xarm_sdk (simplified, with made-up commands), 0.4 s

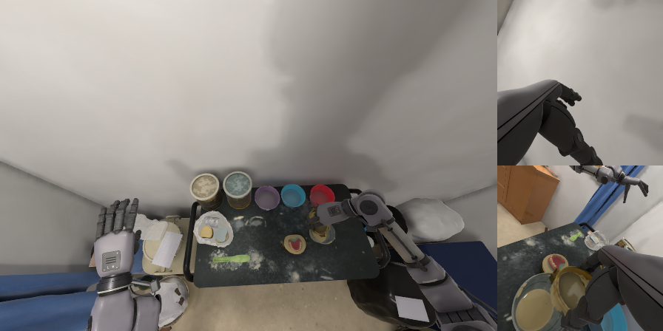R 338 -330 132, 5 7 -100, -2 100 7, 78, tips 15 0 125, 25 95 127, 5 91 126, -12 43 55, -28 40 51. L 405 292 365, 86 16 -49, -51 20 -84, 96, tips 15 12 123, 26 -105 124, 5 -106 125, -16 -106 122, -40 -102 103. Base. Head -10 58. Camera 228 -11 852, 52 -9 -85, -17 -99 0
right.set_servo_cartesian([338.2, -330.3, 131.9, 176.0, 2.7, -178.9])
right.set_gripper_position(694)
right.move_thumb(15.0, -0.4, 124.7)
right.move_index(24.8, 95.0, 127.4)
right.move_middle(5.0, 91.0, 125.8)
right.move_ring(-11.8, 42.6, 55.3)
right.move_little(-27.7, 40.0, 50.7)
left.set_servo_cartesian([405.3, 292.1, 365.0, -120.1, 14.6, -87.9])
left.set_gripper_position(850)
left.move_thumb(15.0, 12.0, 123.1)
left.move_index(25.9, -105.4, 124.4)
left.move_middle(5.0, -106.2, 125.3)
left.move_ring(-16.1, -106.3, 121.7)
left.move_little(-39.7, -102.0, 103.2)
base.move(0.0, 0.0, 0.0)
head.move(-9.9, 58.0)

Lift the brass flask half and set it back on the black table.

right.set_servo_cartesian([302.0, -394.6, 137.6, 177.9, 0.5, -171.1])
right.set_gripper_position(562)
right.move_thumb(17.5, 33.5, 122.6)
right.move_index(23.9, 84.6, 128.3)
right.move_middle(4.0, 74.1, 122.9)
right.move_ring(-11.6, 42.6, 55.2)
right.move_little(-27.5, 40.1, 50.7)
left.set_servo_cartesian([405.3, 290.9, 364.8, -120.1, 14.5, -87.9])
head.move(-9.8, 58.0)
